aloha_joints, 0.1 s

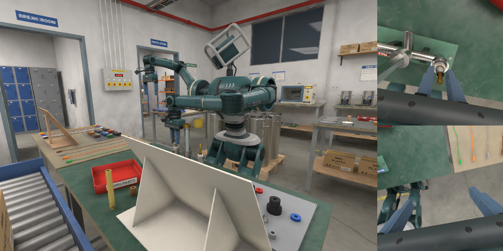R joints 24 131 -11 110 131 -92 8, 286 -437 363, 0 0 -100, 0 -100 0, 110. L joints 86 1 -90 89 -94 90 -93, 393 -85 124, 0 -1 -100, 0 -100 1, 24. Torso joints 368. Base. Camera 984 591 395, -70 -68 -20, -70 72 -2
[1.496, 0.019, -1.562, 1.545, -1.642, 1.569, -1.615, 0.22, 0.417, 2.283, -0.193, 1.929, 2.283, -1.609, 0.148, 1.00, 0.368, 0.000, 0.000, 0.000]

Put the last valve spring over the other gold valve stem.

[1.545, 0.019, -1.519, 1.554, -1.595, 1.615, -1.607, 0.22, 0.417, 2.283, -0.193, 1.929, 2.282, -1.609, 0.148, 1.00, 0.369, 0.000, 0.000, 0.000]
